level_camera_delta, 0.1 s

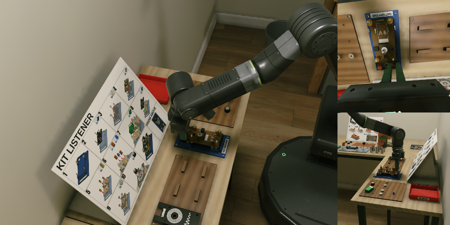R -20 949 668, 0 100 0, -31 0 -95, 11. Camera 995, -6 78 63, 100 8 0

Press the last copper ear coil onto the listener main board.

R500501500500500500489
